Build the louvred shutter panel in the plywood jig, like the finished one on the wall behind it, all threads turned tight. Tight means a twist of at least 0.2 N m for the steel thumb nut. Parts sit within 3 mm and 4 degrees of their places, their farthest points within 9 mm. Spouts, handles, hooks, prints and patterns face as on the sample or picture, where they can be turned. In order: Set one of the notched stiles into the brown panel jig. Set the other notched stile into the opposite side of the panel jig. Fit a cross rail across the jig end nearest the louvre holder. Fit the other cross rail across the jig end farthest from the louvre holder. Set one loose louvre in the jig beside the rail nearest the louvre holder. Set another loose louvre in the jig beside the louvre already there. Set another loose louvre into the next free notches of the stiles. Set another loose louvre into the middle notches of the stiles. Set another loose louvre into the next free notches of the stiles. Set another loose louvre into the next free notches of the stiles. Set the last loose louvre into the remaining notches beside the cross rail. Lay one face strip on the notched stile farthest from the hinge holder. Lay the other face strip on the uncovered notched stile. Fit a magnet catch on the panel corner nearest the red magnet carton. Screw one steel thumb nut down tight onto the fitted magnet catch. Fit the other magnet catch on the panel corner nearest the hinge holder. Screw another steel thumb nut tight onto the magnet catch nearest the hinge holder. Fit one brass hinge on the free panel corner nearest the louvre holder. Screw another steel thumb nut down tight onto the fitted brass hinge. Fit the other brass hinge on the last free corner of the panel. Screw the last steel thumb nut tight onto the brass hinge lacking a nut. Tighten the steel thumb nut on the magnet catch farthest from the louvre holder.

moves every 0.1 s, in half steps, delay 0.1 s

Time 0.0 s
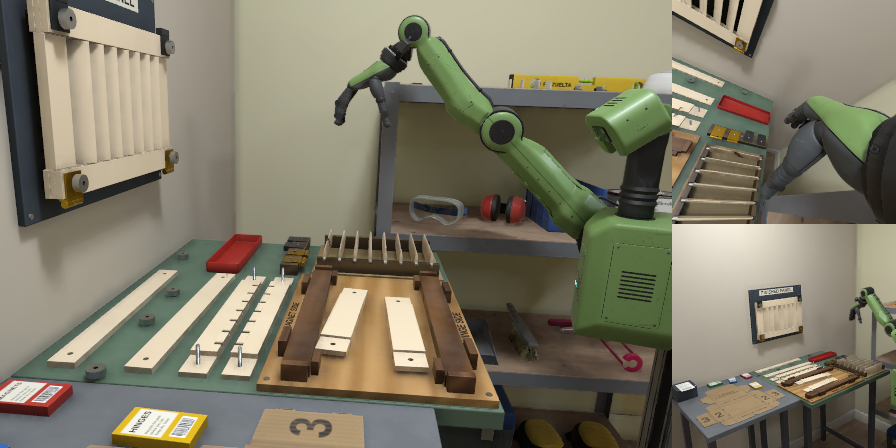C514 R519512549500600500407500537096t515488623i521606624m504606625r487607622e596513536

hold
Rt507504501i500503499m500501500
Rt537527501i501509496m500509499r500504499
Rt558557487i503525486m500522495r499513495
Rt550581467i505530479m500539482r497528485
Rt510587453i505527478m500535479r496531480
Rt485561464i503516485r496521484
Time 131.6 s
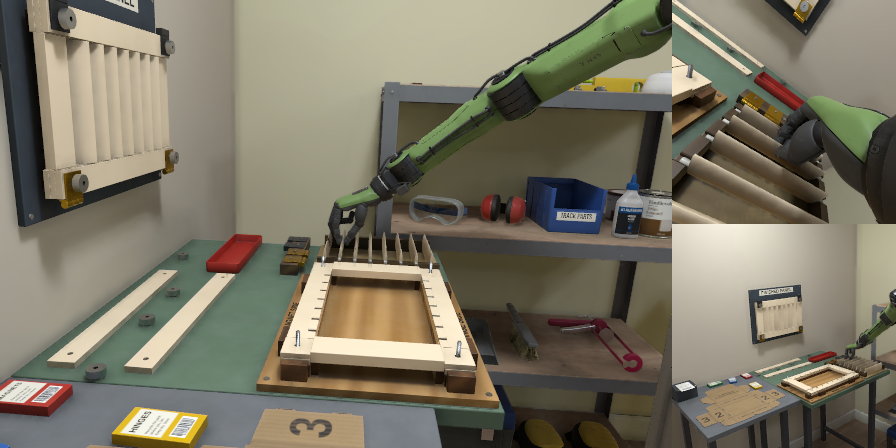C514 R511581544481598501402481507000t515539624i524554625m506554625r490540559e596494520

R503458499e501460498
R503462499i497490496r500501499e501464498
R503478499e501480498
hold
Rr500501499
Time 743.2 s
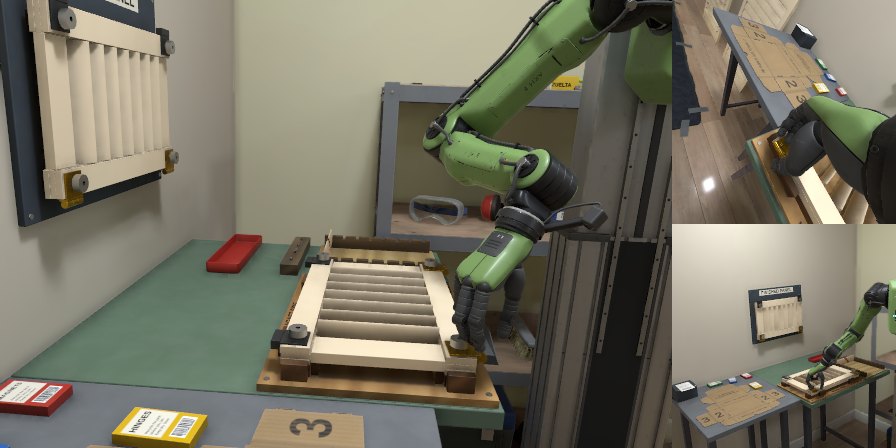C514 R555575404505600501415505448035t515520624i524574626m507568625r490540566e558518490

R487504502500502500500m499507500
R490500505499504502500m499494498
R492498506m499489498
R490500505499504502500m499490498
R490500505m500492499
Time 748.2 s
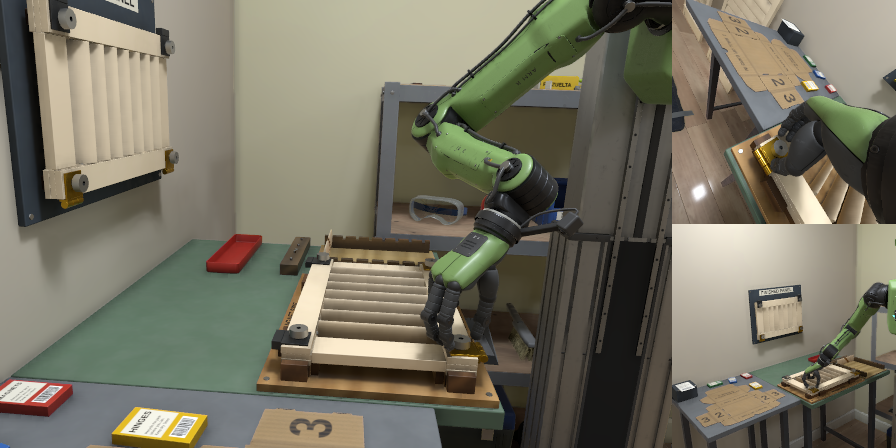C514 R547576406501600500411501455038t515521624i524574625m506573625r490540566e553513490

R501500498500498500500t500504500i500496500m500497500
R501504498500492500500i500498500m500498500
R500508500499482502500i500497500m500497500
R500506500501474503500t500503500
R501502498504470506500t500507498i500496499m500496499r500500498
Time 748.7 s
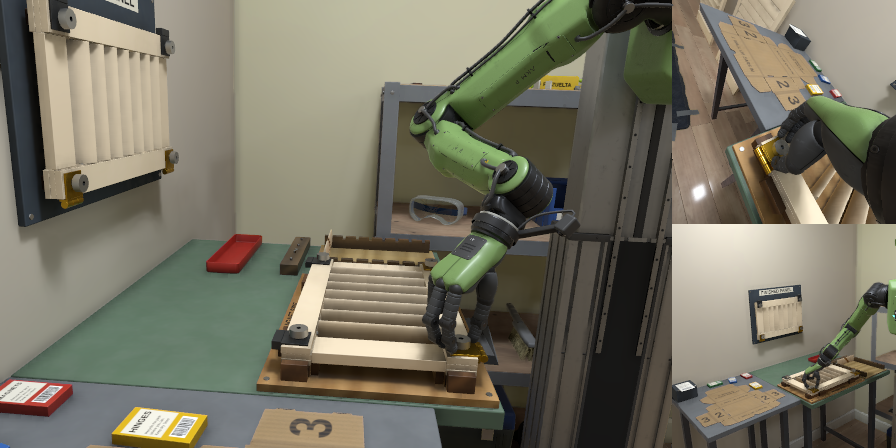C514 R547577406500600500416500446031t515524624i523571625m506570625r490540566e552512491

R501500498504480506500t500499500i500499500m501500500r500499500
Rt500498500r500500501
Rt500497501r500500501
hold
Rt500504500i500496500m499496500
Rt500506500i500495500m499495500
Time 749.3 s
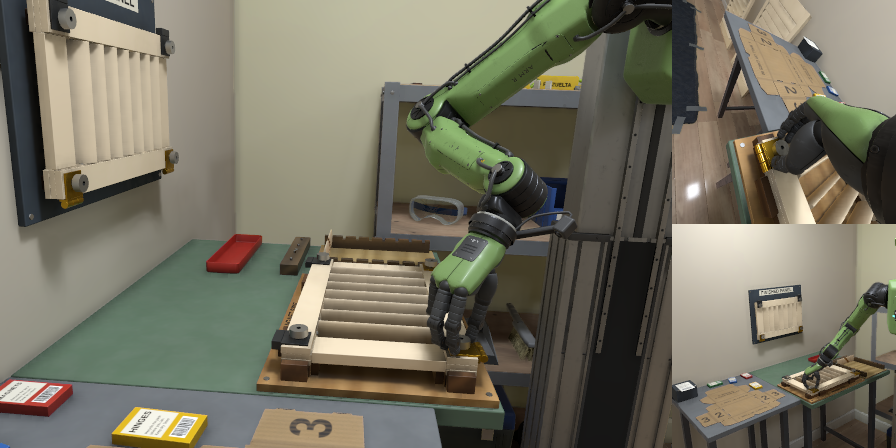C514 R546577406497600503422499437030t515524625i524569625m507570625r490540566e551510491

R502500501t500506500i500495500m500495500
Rt499500500i500495500m500495500
Rt500499500i500495500m500495500
Rt500502500i500499500m500499500
Rt501517496i499495498m500495498r500500499
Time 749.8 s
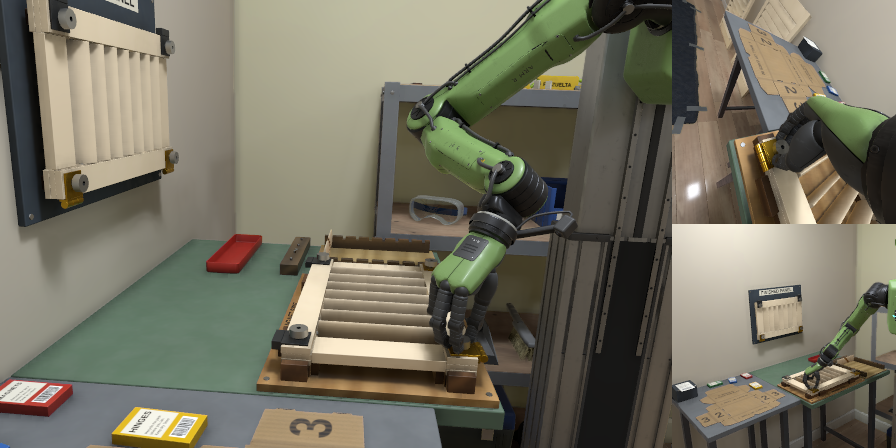C514 R547577406497600502422500437021t515527625i524563626m506563626r490540566e551510491

Rt503530489i498489495m499489494r500500497
Rt504538483i497483493m499484492
Rt504535484m499484492r500500497
Rt503535484i498482494m500483492r500500497
hold
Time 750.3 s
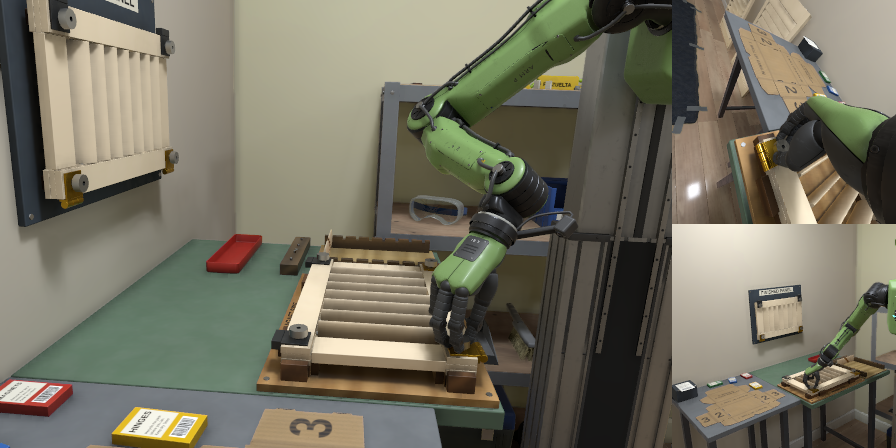C514 R547577406497600503422500437016t516531624i523562625m505562625r490540562e551510491

Rr500500497
hold
Ri496484493r500501497
hold
R500500500
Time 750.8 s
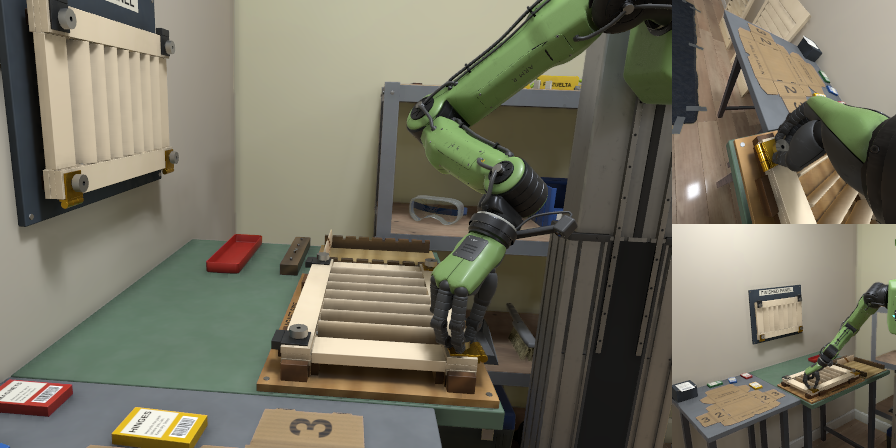C514 R547577406497600503422500437016t516531624i525561625m508562625r490541558e551510491

Rr500501498
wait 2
R500500500500502500500
R500500500497508497500
R498500499496516494500
R497502501494526494500
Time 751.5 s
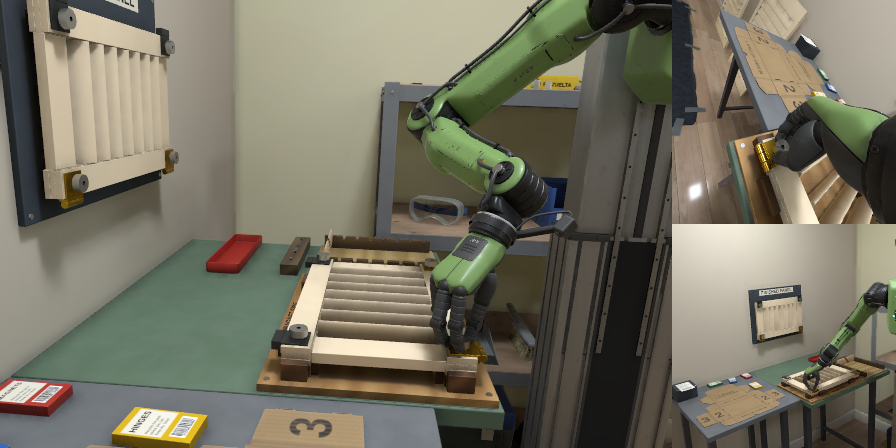C514 R547577406499600501420500440016t516531624i525561625m508562625r490542556e551510491

R497502501494532492500
R497502501494536492500
R497502503496536494500
R497504503499536496500t508535483m497481491r500501500
R499504504501538496500
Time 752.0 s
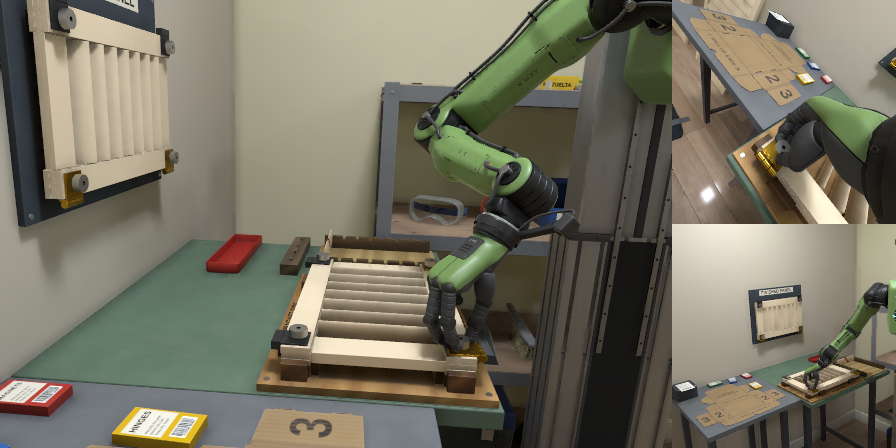C514 R547577406504600495406502467015t511531624i525559624m508563625r490542556e554514490

R499504504501538496500t511536484i496487495
R497502501503538497500i496485494m500483492
R497502501507538498500
R497502501507536498500
R499502502507528498500
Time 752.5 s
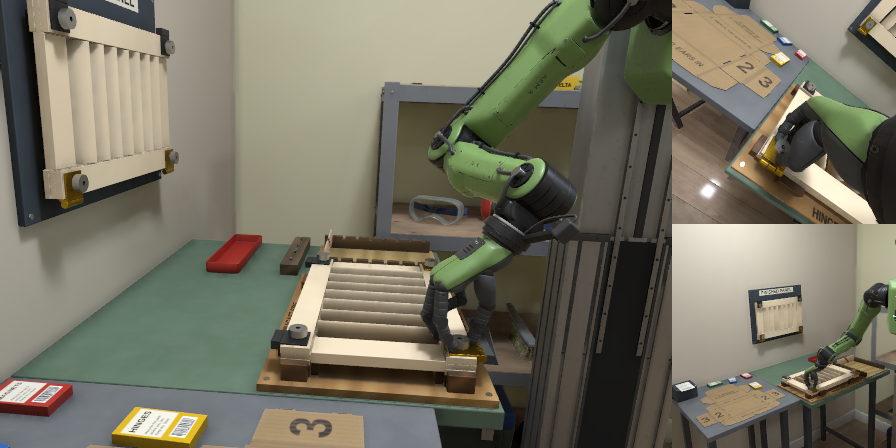C514 R546578406506600496400506501014t511531624i525560625m505561624r490543556e560522483

R499502502507520498500t512535484m500484493
R499502502504512499500
hold
Rt513535483i495485494
hold
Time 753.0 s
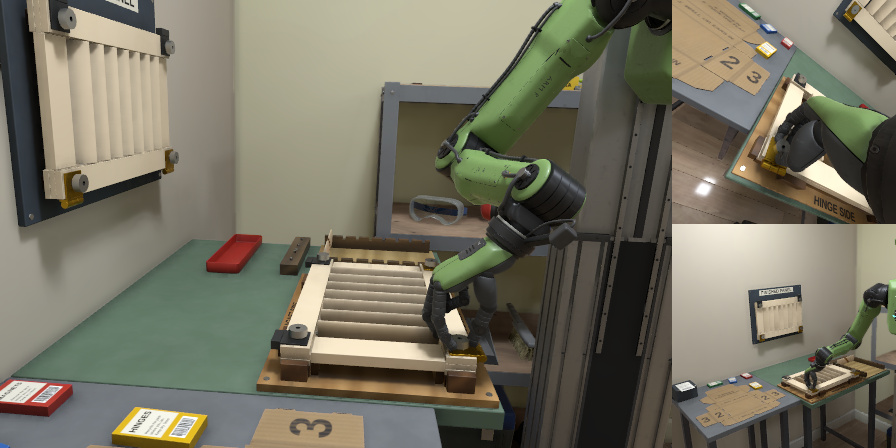C514 R546578406506600499401506514014t512531624i525559624m505562625r490543556e562525478

R499502502503502499500
R499502502504512499500
R499502502509524499500
R500502500511530497500
R500504500511528497500
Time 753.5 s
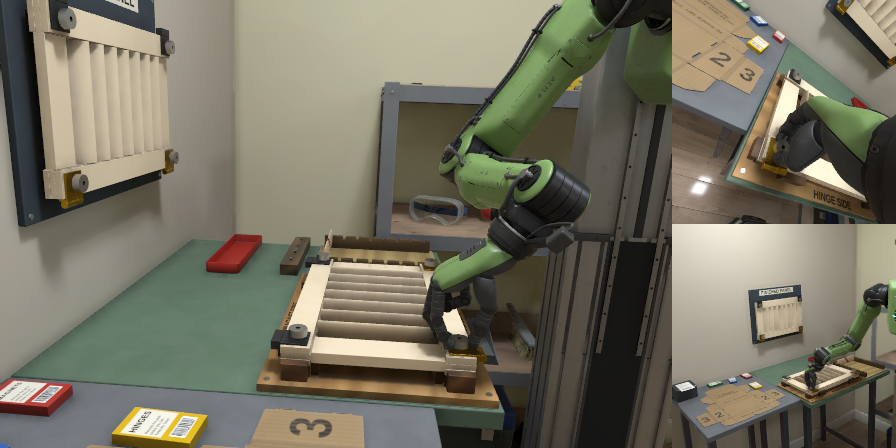C514 R546577406507600502404506526015t515531624i524560625m505562625r490543556e564527475

R501504503507518498500
hold
R501504503503502499500
hold
R500500500500500500500
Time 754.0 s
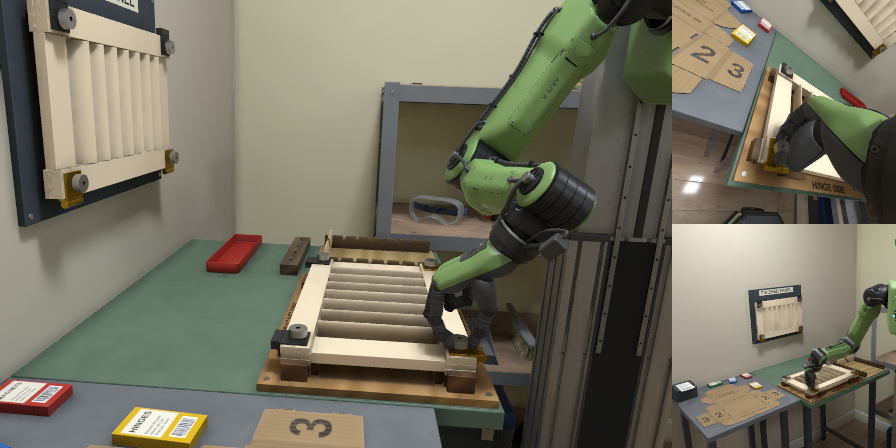C514 R546577406508600505407506536015t515531624i524560625m505562625r490543556e565529469

hold
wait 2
R500500500500500500500
Rm500483491
hold
hold
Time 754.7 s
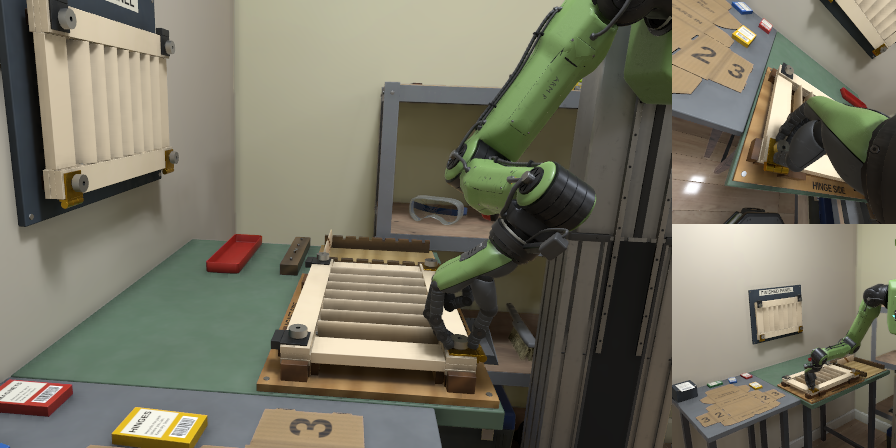C514 R546577406507600504407506535015t515531624i523560625m505562625r490543556e565529469

Rt509534485
Rt504517495i499492498m501492497
Rt500499500i500501500m501500500
Rt500499500i500502500m500502500
Rt500498500i499503500m499503500
Rt501498500i499503500m499504500
Rt501494500i500507500m500506500r500499503
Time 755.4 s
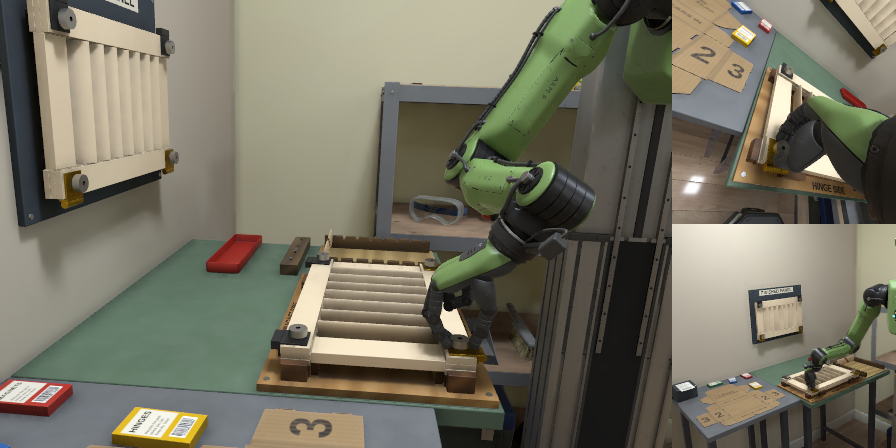C514 R546577406507600504407506535020t514528625i524563625m505564625r490543556e565529469

Rt501495500i500507500m501504500r500499505
Rt500498500i500504500m502502500r500499505
Rr500499505
Rr500499505
Rr500499504
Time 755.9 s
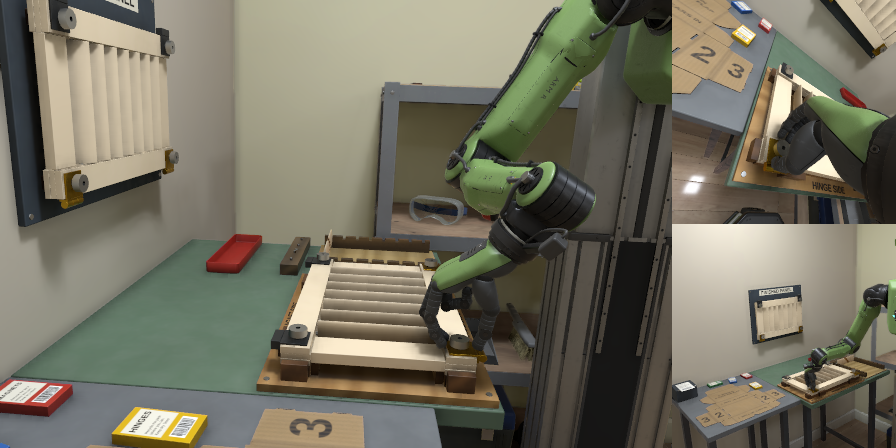C514 R546577406508600504407506535031t515523625i523570625m506569625r490542562e565529469

hold
hold
hold
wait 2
R499500502500498500500
R501500504498492499500
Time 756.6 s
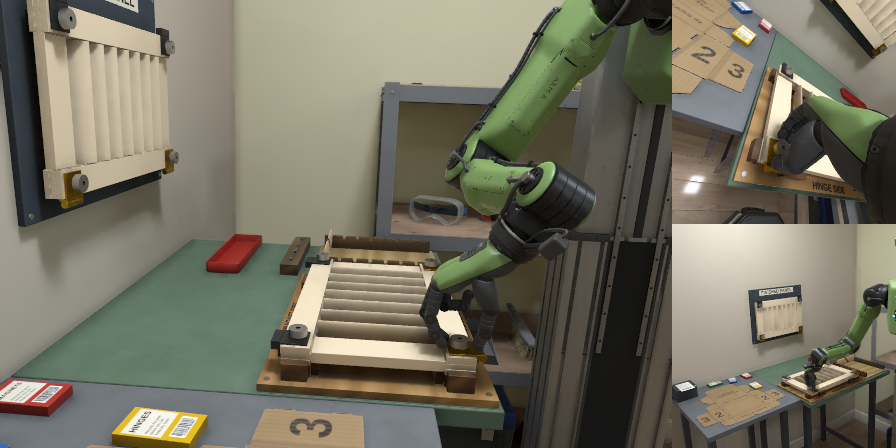C514 R546577406508600504407506535031t515524625i523570625m506569625r490541565e565529469

R501500504496482501500
R499500502491472501500
R499500502489468503500
R501498503489466503500
R504498501489464501500
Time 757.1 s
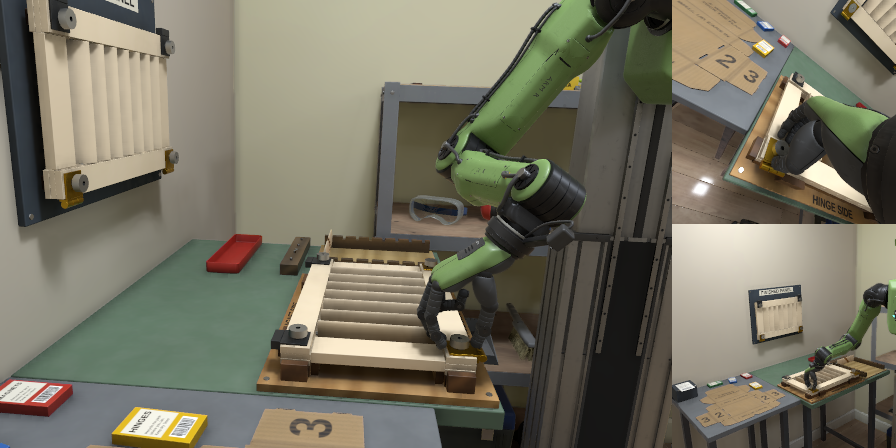C514 R546577407506600499401506514030t515524625i523570625m506569625r490541566e563526477

R503500499491464501500
R503500499495464503500
R502500501497464503500
R502500501497464503500
R502500501499464504500
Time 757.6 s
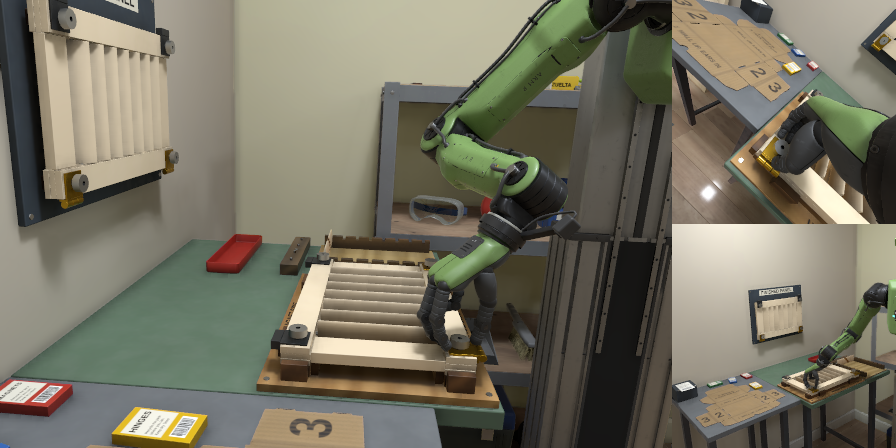C514 R546577406505600496402504479030t515524625i523570625m506569625r490541566e557518486

R503500499503464505500
R503502499504464506500
R501500498504468506500
R500500500503476505500
R500500500501486503500
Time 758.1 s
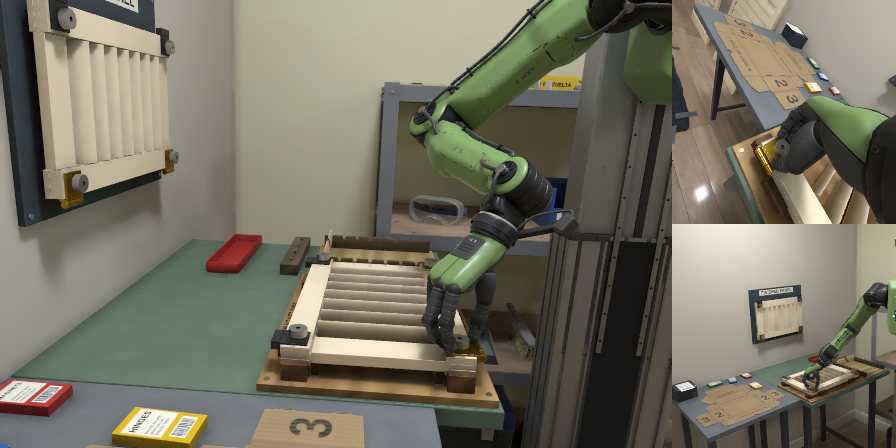C514 R546577406501600499414500449030t515524625i523570625m506569625r490541566e552512491

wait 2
Rt500502500m500499500
Rt500506500i500496500m500495500
hold
R500500500t500505500i500496500m500495500
Rt500500499i500496500m500495500
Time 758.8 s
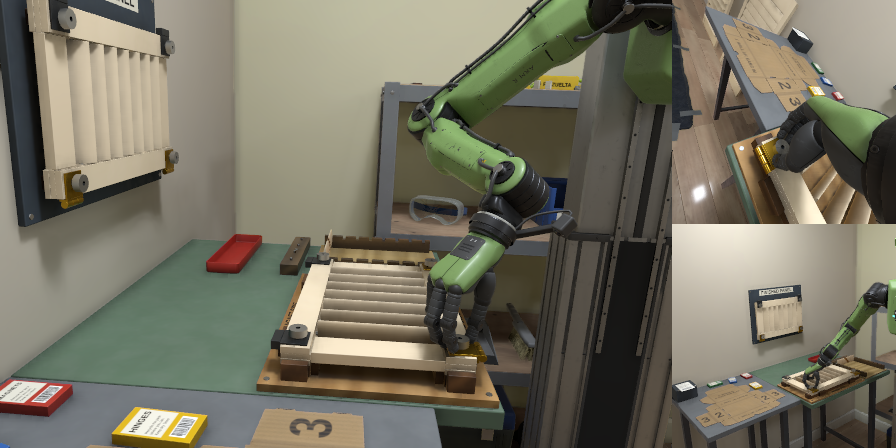C514 R546577406500600500416500446023t515528625i523567625m506565625r490541566e551511491

Rm500499500
Ri500496500
R500500500t501508498i500498499m500495498
Rt502521494i499493497m500489495r500500498
Rt503527491i499490496m499487494r500500497
hold
Rt502526491i498489497m499487495r500500497
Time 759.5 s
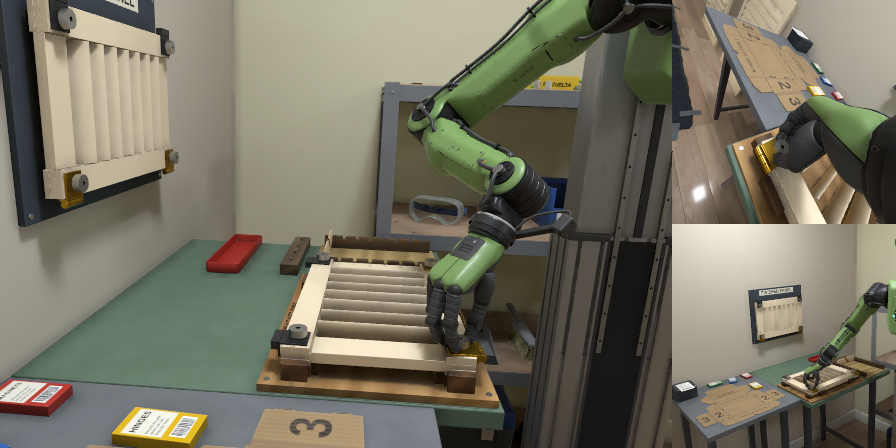C514 R546578407500600500416500446016t516530624i524562624m506561625r490541563e551511491

Rt503529488i497487496m500487494r500500497
Rt503532486i497485495m500486493
Rt503534485i498484494m500485493r500500497
R498500499500506500500
R498500499499514497500t503533485r500501497
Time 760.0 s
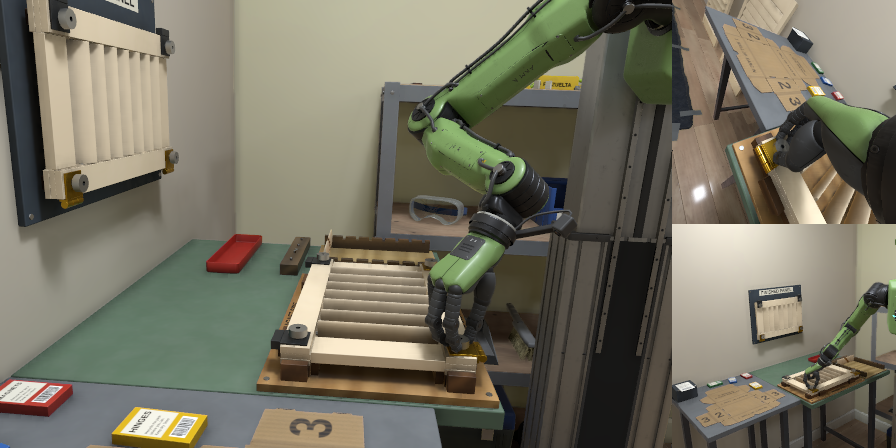C514 R546577407500600500416500446015t516531624i524562625m505560625r490541559e551511491

R498502499496526494500
R498502499496534494500
R498502499497536495500i496485494r500501499
R497504501497538495500
R497504501499538496500
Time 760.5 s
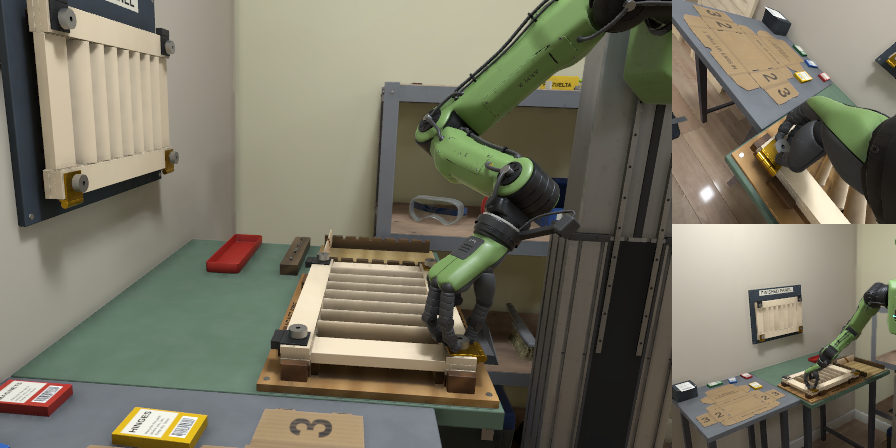C514 R546578406504600496405503470014t511531624i525561625m505561625r490542556e555515489

R497502501503536497500t510533485r500501499
R497504501503530497500
R499504502503522499500
R500502500503512499500t513534485
hold
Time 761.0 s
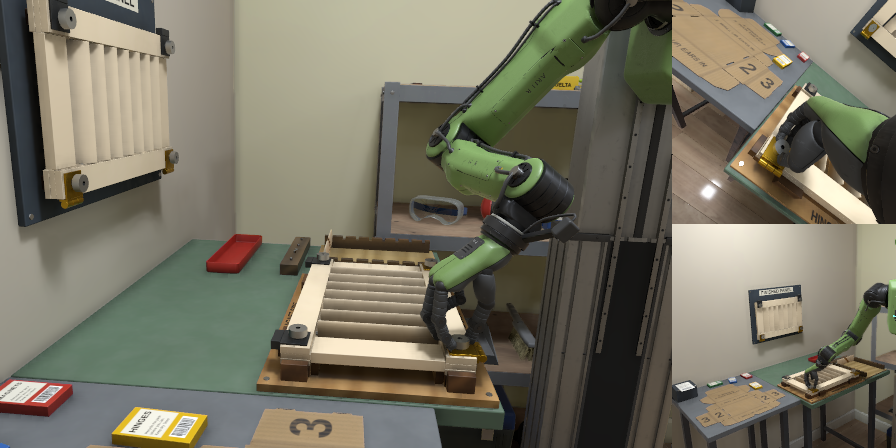C514 R546578406505600496400505496014t509532623i524561624m505561625r490543555e559521484

R500502500500502500500
Rt515534484
R500502500500504500500
R500502500503514499500
R499502497505524497500
R497502495507530498500t513533484i496482493m501491495
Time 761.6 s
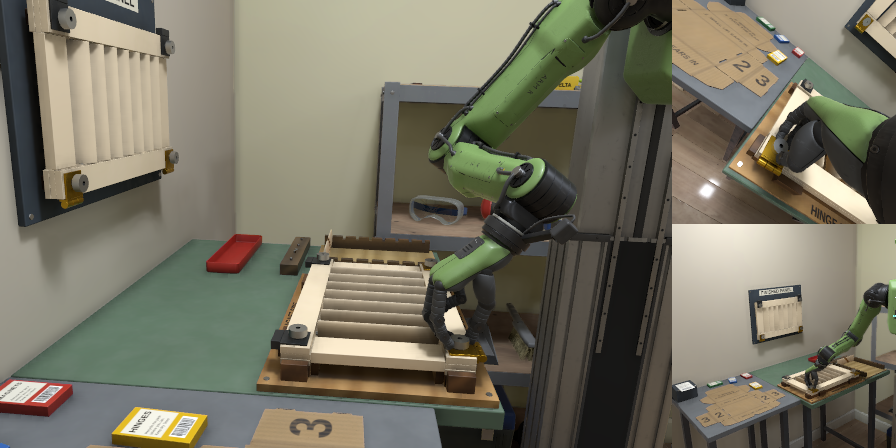C514 R546578407506600497400506503012t511532623i524562625m505557623r490543555e560522483

R498502493509528499500
R497502495505518497500t515533484m501491496
R499502496
Rt517534484
hold
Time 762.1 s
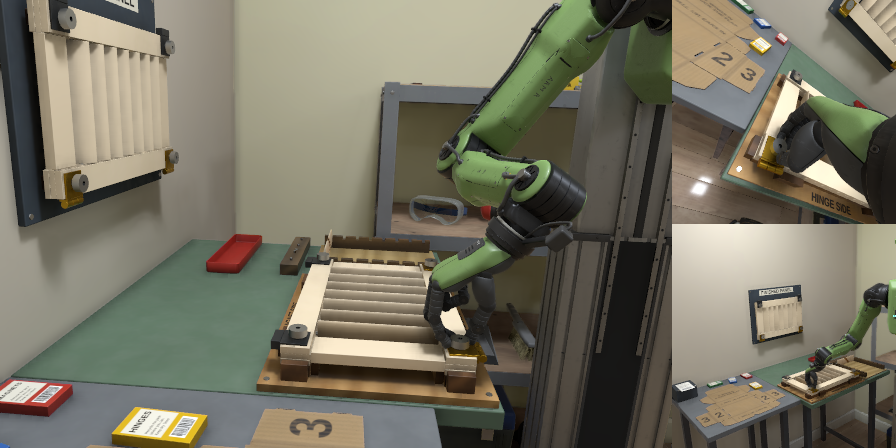C514 R546578408506600501402506519011t512533623i522563625m507555623r490543555e563526477

R499502497500500500500i498481492m499495497
hold
Rm499497499
hold
Rt511528487i499482493m500499500
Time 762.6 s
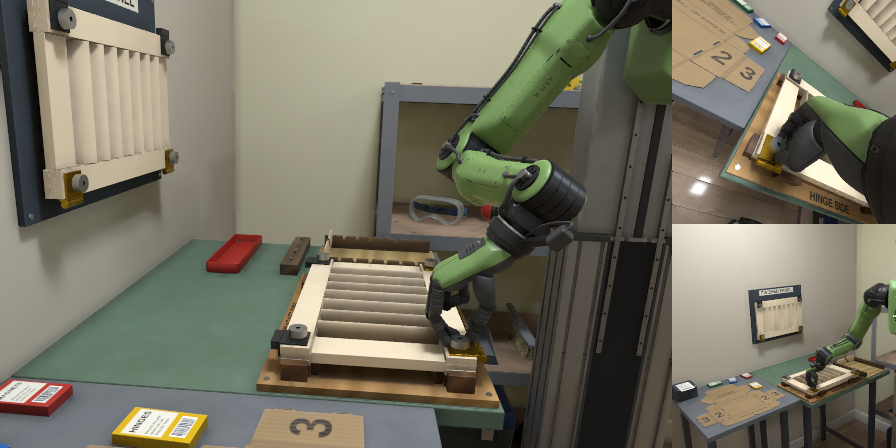C514 R547578408506600501402506519010t514533623i522564625m506552622r490543555e563526477

Rt505512496i499492498
Rt500499500i500501500m500501500
Rt500498500i499502500m500503500
Rt500498500i500504500m500504500
Rt501498500i500505500m500505500
Rt502494500i501507500m500512502r500498504
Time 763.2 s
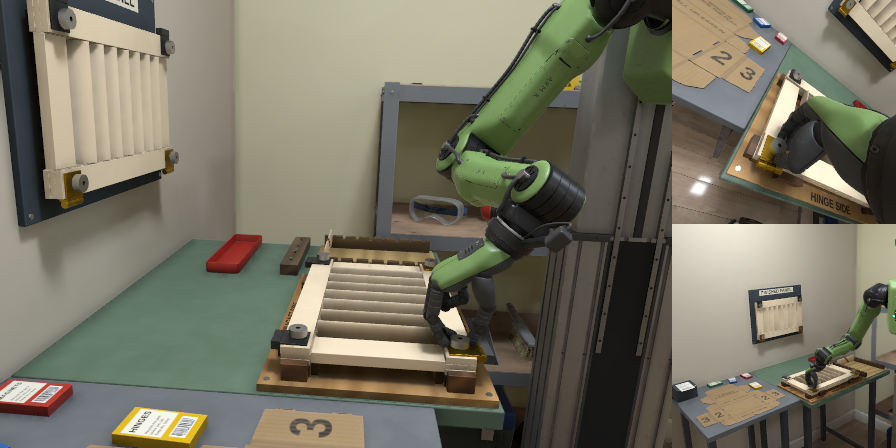C514 R546578408506600501402506519017t512529623i522566625m506555622r490543555e563526477

Rt503494501i501504501m501513503r500497506
Rt503495501i501500501r500497507
Rt501499501i501498500r500499506
R500500500t500501500m500505502r500500504
Rr500500503
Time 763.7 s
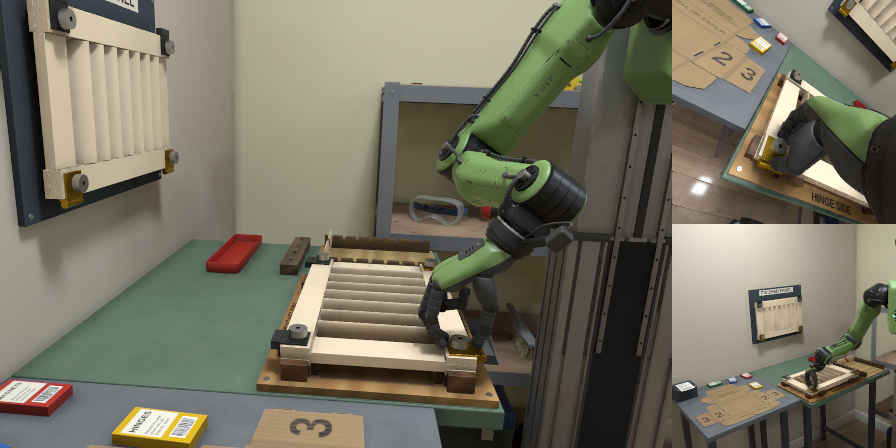C514 R546578407506600501402506519030t515523625i523570625m506567624r490540564e563526477

Rm500505502
Rm500505502r500500501
hold
Rm500500501
Rm500498499
R501498496498496499500
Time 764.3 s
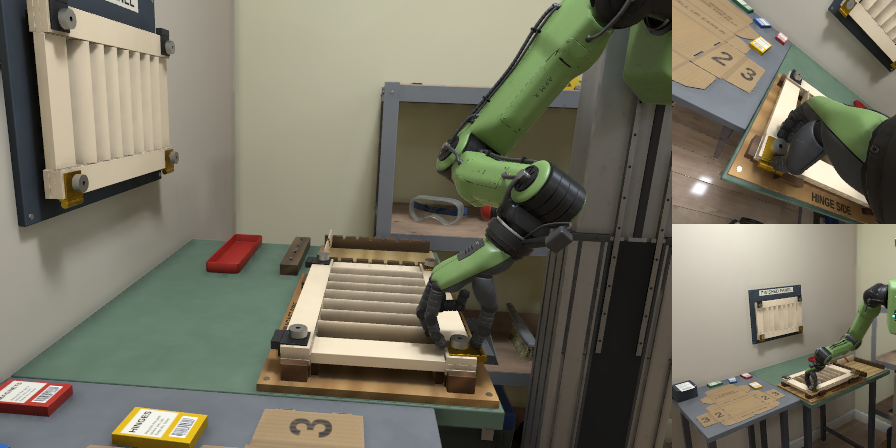C514 R546578407506600501402506519031t515524624i524569625m506572626r490540566e563526477

R500496494496490501500
R499496496493482502500
R501498498493472502500
R500500500493466502500
R499500502495466503500
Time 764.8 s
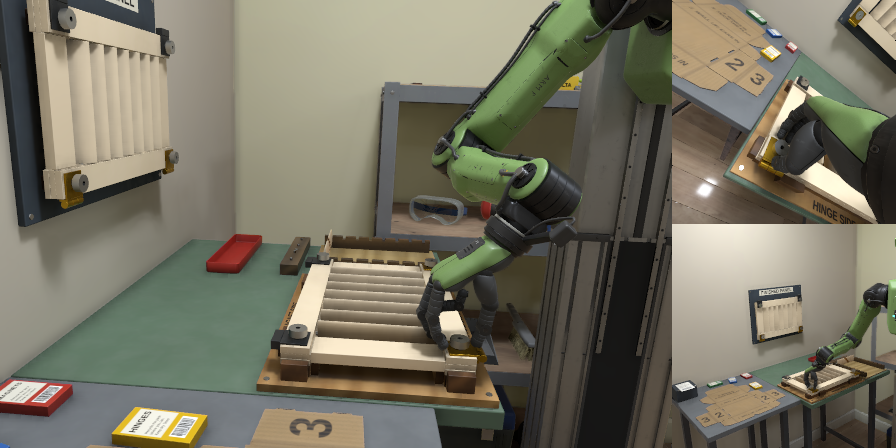C514 R546577406506600497400506505030t515524624i524569625m506570625r490540566e561523481

R502500501495466503500
R503500499497464503500
R502500501499464504500
R502500501501466504500
R501500498503466505500
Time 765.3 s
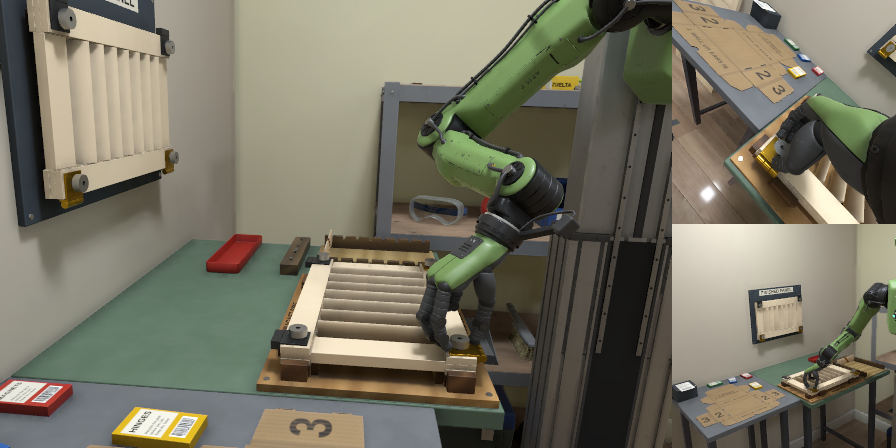C514 R546577406504600496404503472030t515524624i524569625m506570625r490540566e555516488

R501500498504466506500
R503500499504472506500
R503500499503480503500
R502500501501488503500
hold
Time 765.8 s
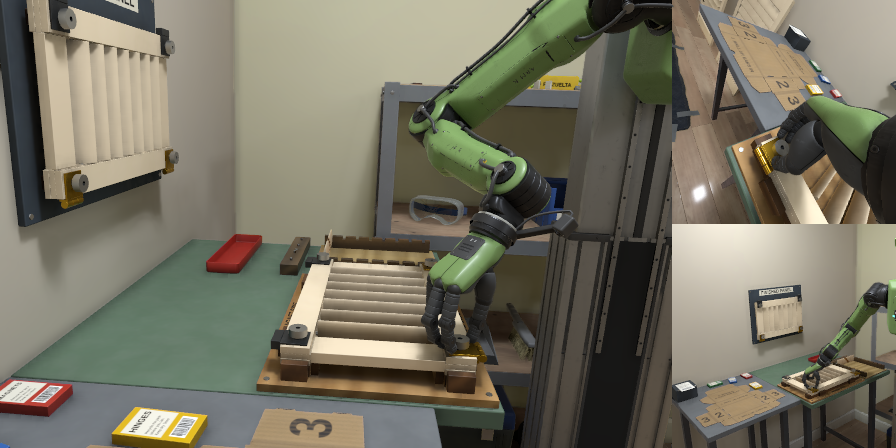C514 R546577406500600500415500447030t515524624i524569625m506570625r490540566e552511491

R500500500
hold
Rt500502500i500498500m500498500
Rt500504500i500496500m500495500
Rt500504500i500496500
R501500498t500504500i500496500m500495500
Rt500504500i500496500m500495500
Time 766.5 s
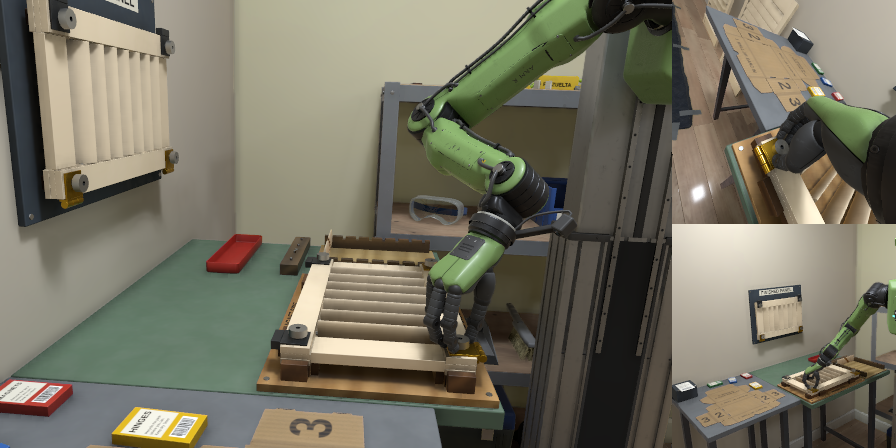C514 R546577406500600500416500446023t515527624i524565625m506565625r490540566e551511491

Rt500499500i500496500m500495500
Ri500495500m501500500
Rt500506499i500498500m500498499
Rt502521494i499493497m499492496r500501498
Rt503529490i498490496m499487495r500500497
Rt503527490m499488495r500500497
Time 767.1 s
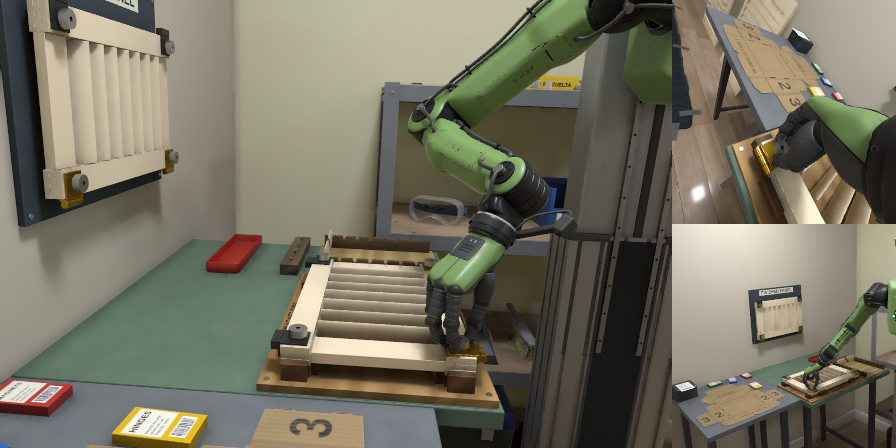C514 R546577406500600500416500446017t515529624i524561625m506562625r490541565e551511491

R500500500t503528490i498488496m500487495r500500497
Rt503531488i497486495m500486494r500500497
Rt504534485i497484494m500484492r500500497
Rt504535484r500500497
R500500500498506499500i497483493r500501497
